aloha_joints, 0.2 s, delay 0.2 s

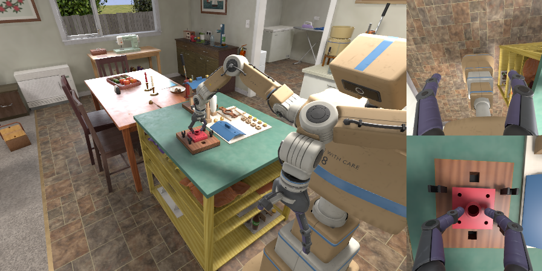R joints -23 124 -45 85 -23 21 -77, 194 -756 81, -3 -26 -96, -100 3 2, 38, tips 0 -28 146, 0 27 147. L joints 135 -11 -120 68 -70 54 -102, 408 41 264, 0 0 -100, 0 -100 0, 126, tips 0 75 146, 0 -74 147. Torso joints 484. Base. Camera 764 242 768, -44 -72 -53, -85 53 -2
[2.353, -0.200, -2.100, 1.192, -1.224, 0.934, -1.788, 1.00, 0.000, 0.075, 0.146, 0.000, -0.074, 0.147, -0.394, 2.167, -0.789, 1.476, -0.396, 0.369, -1.345, 0.30, 0.000, -0.028, 0.146, 0.000, 0.027, 0.147, 0.484, 0.000, 0.000, 0.000]

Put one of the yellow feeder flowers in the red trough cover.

[2.353, -0.200, -2.099, 1.192, -1.224, 0.933, -1.788, 1.00, 0.000, 0.075, 0.146, 0.000, -0.074, 0.147, -0.140, 2.237, -1.104, 1.620, -0.312, 0.343, -1.432, 0.32, 0.000, -0.028, 0.146, 0.000, 0.028, 0.147, 0.484, 0.000, 0.000, 0.000]
